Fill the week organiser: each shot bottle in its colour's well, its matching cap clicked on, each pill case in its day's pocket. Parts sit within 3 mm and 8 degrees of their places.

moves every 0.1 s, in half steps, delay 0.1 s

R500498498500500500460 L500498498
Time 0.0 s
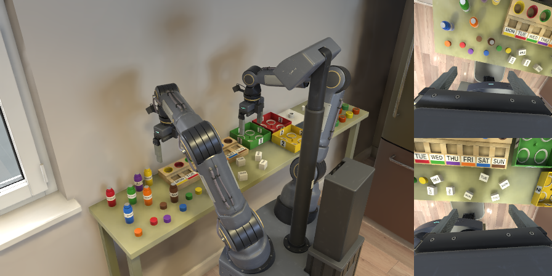C533 R540716602500600500567500575110e607645563 L464704538500600500567500575110e493645465

R493496493500500500460 L495496489
R477494485500500500460 L484492478
R453500473 L465494456
R424512460502498502460 L443502433
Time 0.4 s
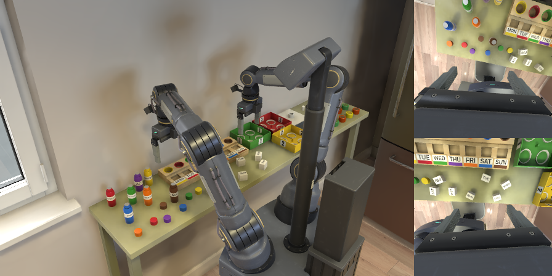C533 R536716599500600500567500574087e605645565 L460703534500600500567500575110e494645463

R407520452504496504461 L430508420
R403524447504496504500 L425510413
R401524447504496504500 L425512411
R401526447504496504500 L425514411
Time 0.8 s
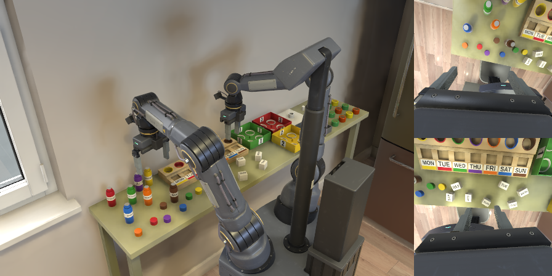C533 R516721589498600502565500576048e592646570 L445705517500600500567500575110e494645456

R399526447504496504500 L429518416
R399526447504496504500 L436524425
R399524449503496506500 L454528445
R401524449501496506500 L475528469
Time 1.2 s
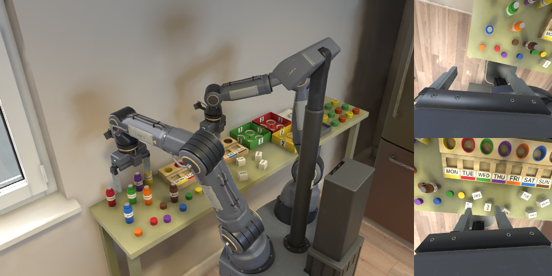C533 R494726579495600504563499578048e573648573 L432710502500600500567500575110e494646454

R403524449501496506500 L493520487
R401526449504494504500
R403524449504494504500
R403526449504496504500
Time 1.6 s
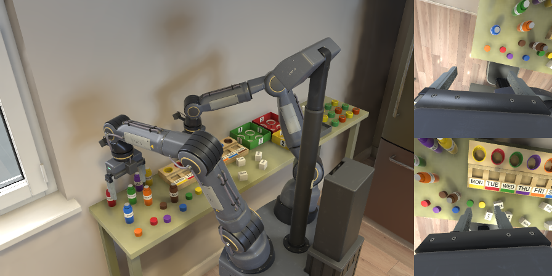C533 R476731570493600506560499580048e559652572 L431713500500600500567500575110e493646454

R403526449503496506500
R403524449503496506500
R401524449503496506500
R403526449504496504500
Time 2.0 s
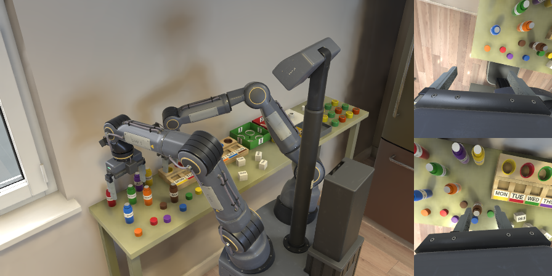C533 R453737558489599508558499582048e535663563 L431713500500600500567500575110e493646454

R410530454502496504500
R420536459
R441536471
R466532482
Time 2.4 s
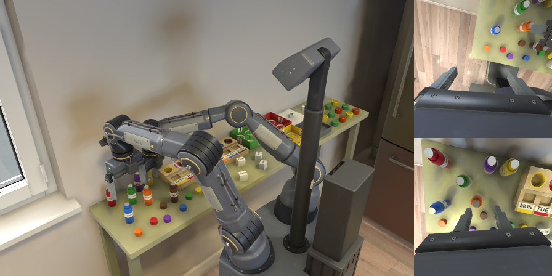C533 R437743550488599509556500583048e523674557 L431713500500600500567500575110e493646454

R489518493
hold
hold
hold
hold
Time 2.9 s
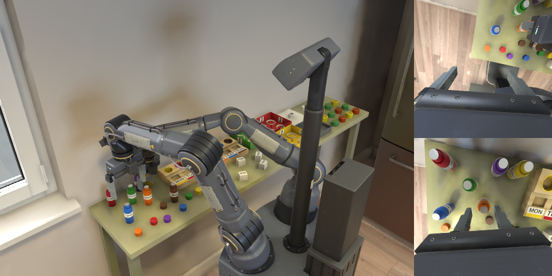C533 R434747548488599509556500583048e519679554 L431713500500600500567500575110e494646454

hold
R504496500 L504498500
R506496501
L506496501
hold
L504498500
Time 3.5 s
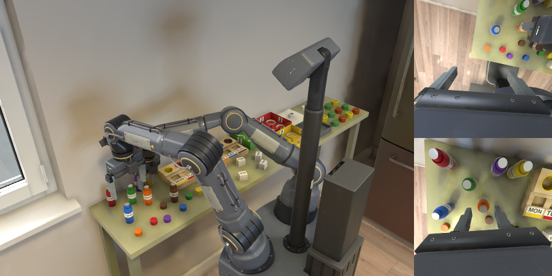C533 R435747548488599509556500583048e519679554 L431713500500600500567500575110e494646453

hold
R502506502
R502520502502500502500
R502536502
R504546500
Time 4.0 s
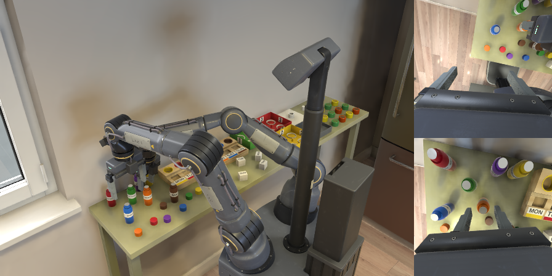C533 R434750549487599509556500583048e519679554 L431713500500600500567500575110e494646453

R504546500
R504542500500500500481
R502528500
R502518500
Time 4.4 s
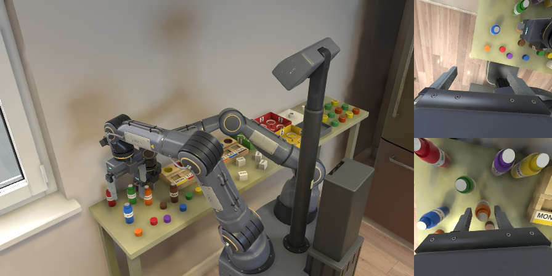C533 R434758549487599509556500583048e518681555 L431713500500600500567500575110e494646453

hold
hold
hold
R504492500 L495500511500500500460
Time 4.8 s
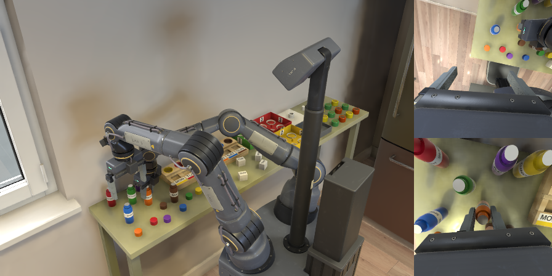C533 R434760549487599509556500583031e517682555 L431713500500600500567500575110e494646454

R507476507 L483504526502500502460
R521456526 L471518547502502502460
R541446551 L461532564504506504500
R559454573e554448558 L452542575505506507460
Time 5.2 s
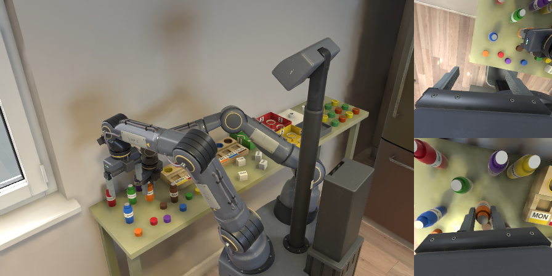C533 R437754552487599510556500583031e519679556 L426715507500600501567500574094e490647458

R567470584 L452546575505506507461
R571482590 L452548573505506507500
R570486592 L450548573507508507500
R571490590 L450546573507506507500
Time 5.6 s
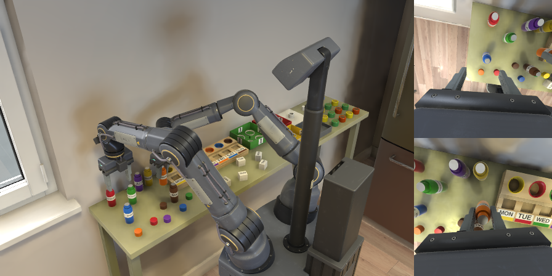C533 R450749569487599509556500583031e531669568 L416725522496600504571500571063e480651470

R572490592500502500500 L450548575507506507500
R572490592 L452548575507506507500
R572490592 L452550573507506507500
R571490590 L457552564505506507500
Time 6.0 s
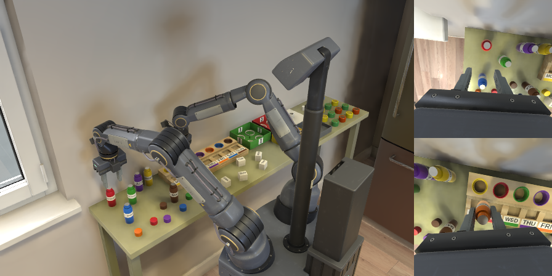C533 R464747588487599509557500582031e544662577 L405736538492599509574499567048e470660481

R571492590 L464552552504504504500
R572490592 L478542534
R571492590 L492528517502500502500
R571492590 L500512504
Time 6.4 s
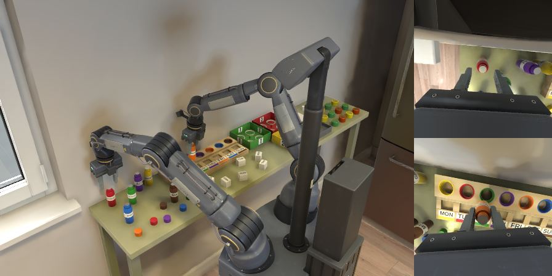C533 R479746607487599509557500582031e557659584 L398746547490599511575500566048e463669491

R571494588
R565500584500502500500
R556508574
R537518548
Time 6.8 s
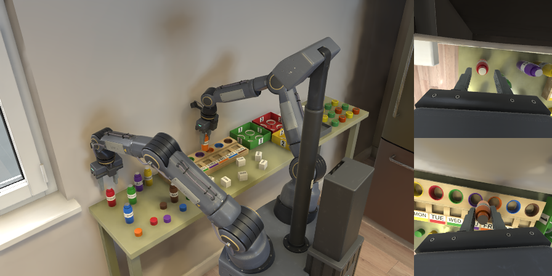C533 R493745625486599509557500582031e567659589 L398747548490599512575500566048e462670491

R521520524
hold
R504504500
hold
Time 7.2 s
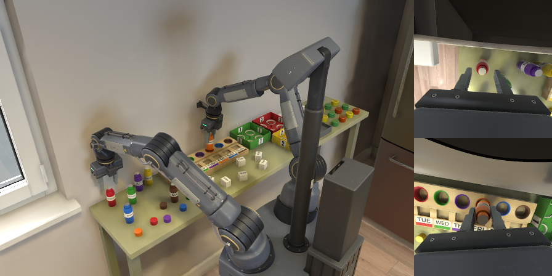C533 R496749630487599509557500582031e569660592 L398747548490599512575500566048e463670491

hold
R500498498
hold
R498498498
R498498496 L500498498
hold
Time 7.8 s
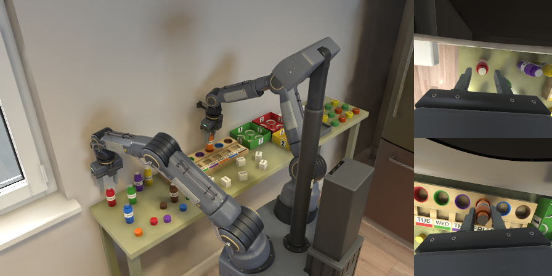C533 R496749630487599509558500582031e568660592 L398747548490599512575500566048e462670491

hold
hold
R502508500 L502512498500502500500
R502518500 L500528498
R502526500e492516515 L500542498
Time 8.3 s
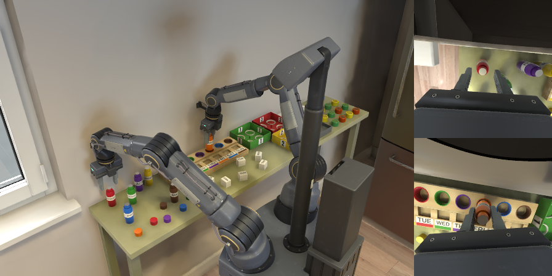C533 R496749630487599509557500582031e568660592 L398747548490599512576500565048e462670491

R500526500500500500500 L500546500
R502520500 L502544498
R502512498500500500510 L502540498502500500481
R502504498 L502526498
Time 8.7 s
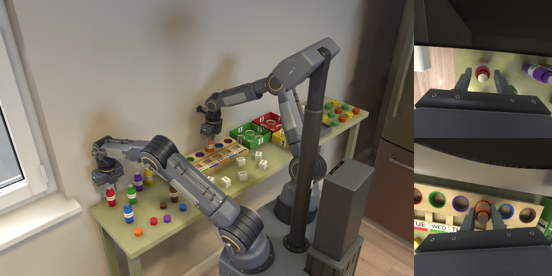C533 R496755630487599509557500582031e567662594 L398757548490599512576500565048e460673492

L502512498
hold
hold
hold
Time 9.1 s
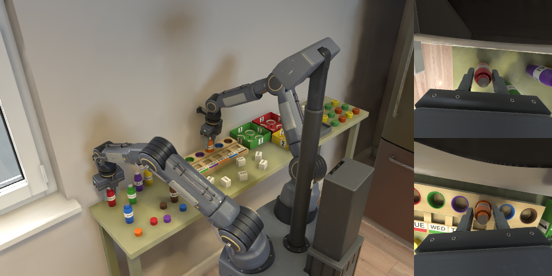C533 R496756630487599509557500582041e567663594 L398761548490599512576499565033e459674492

hold
L502498500
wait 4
R502500500
hold
hold
R502498498
hold
R502496498 L502496498
R502484498 L502486498
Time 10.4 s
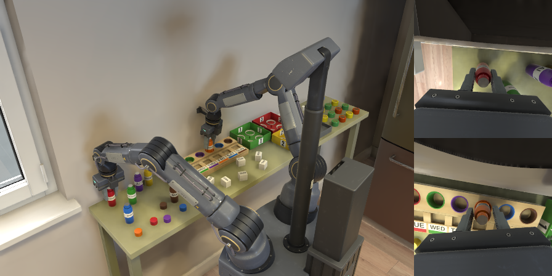C533 R496756630487599509557500582041e567663594 L398761548490599512576500565032e460674492

R502466498 L502470498
R507440495 L504442502
R513422487 L511420507
R531422473 L530412521
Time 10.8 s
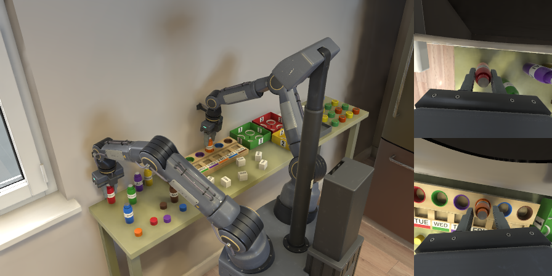C533 R497747630487599509558500582041e571659591 L398753548490599513576500565032e462671491

R549434457 L546418535
R562450444 L565436551
R567464441 L574456558
R569470439 L581470565
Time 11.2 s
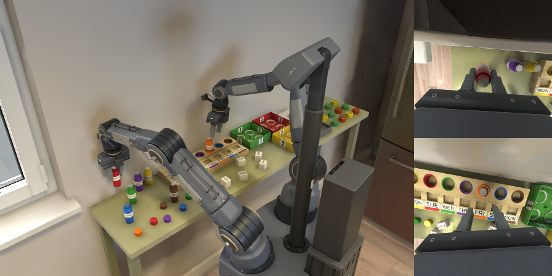C533 R507735621487599509557500582041e584651582 L408738556490599513576500565032e469665494

R569474439 L581478565
R567482441 L583484567500502500500
R560492446 L585488568
R540506466 L583488565
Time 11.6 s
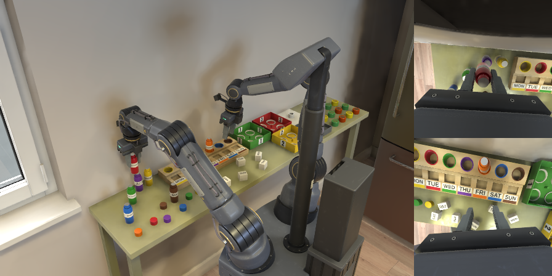C533 R519731610487599510557500582041e595647574 L423734569490599512576500565032e474663498

R520514482 L583488567
R507512493 L579488567
L581488567
L581494565
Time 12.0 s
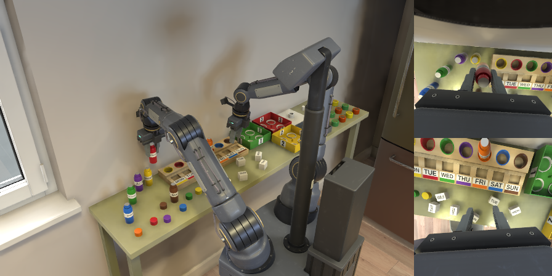C533 R524733606487599509557500582041e599646570 L442732584490599512577500564032e483663508

L583504565
L578526561
L565548553
L544568535
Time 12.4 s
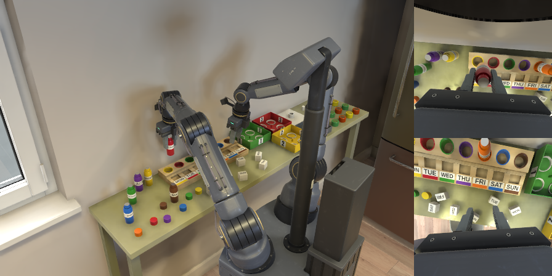C533 R524733605487599509557500582041e599646570 L459735598490599512577500564032e489667518

L522574517
L510562503
L502540498
L498516498
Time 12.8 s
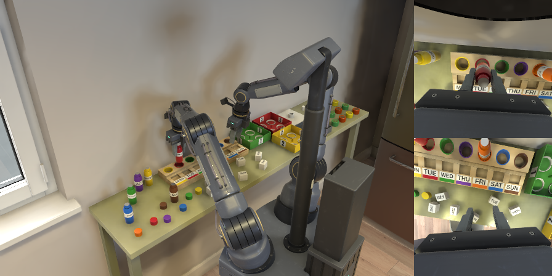C533 R524733606487599509557500582041e599646570 L463748602490599512577500564032e490670521

L500502496500502500500
L500498498
hold
hold
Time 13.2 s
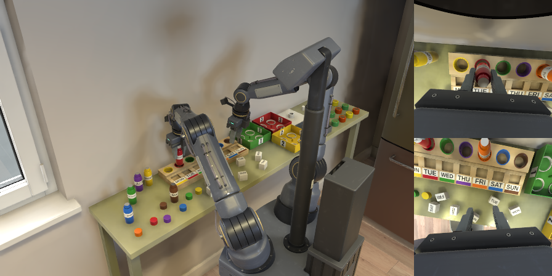C533 R524733605487599509557500582041e599646570 L463750602490599512577500564032e489670522

hold
hold
L498498496
hold
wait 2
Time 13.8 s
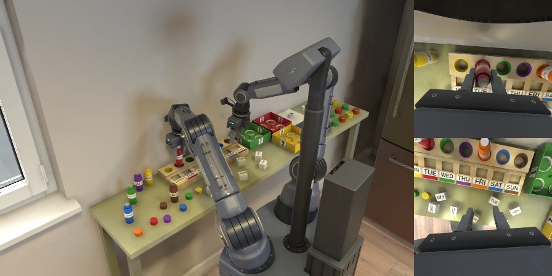C533 R524733605487599509557500582041e599646570 L463750602490599512577500564032e489670522

L500506498
L500516498
R498500498 L500526498500498500500
L500528498
